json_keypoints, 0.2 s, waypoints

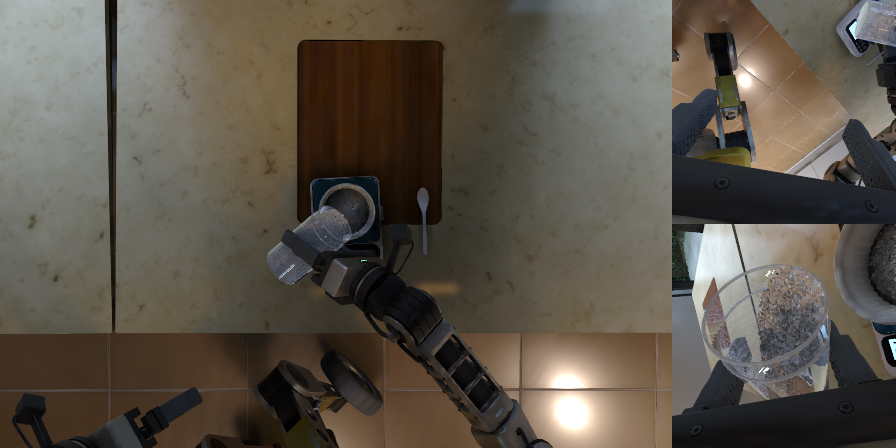R 347 -418 132, 81 17 -56, -46 -40 -79, 61. L 320 -142 302, -22 -35 -91, -14 -91 38, 110. Camera 357 -475 1075, -3 1 -100, -71 -71 1
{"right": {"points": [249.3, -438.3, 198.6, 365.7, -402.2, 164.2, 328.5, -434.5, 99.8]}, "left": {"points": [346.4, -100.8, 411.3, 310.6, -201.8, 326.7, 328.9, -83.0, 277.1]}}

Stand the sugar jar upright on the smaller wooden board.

{"right": {"points": [250.7, -450.7, 212.9, 364.0, -415.9, 172.4, 333.5, -453.5, 119.0]}, "left": {"points": [346.0, -101.1, 411.9, 310.8, -201.8, 326.7, 328.8, -82.7, 277.8]}}
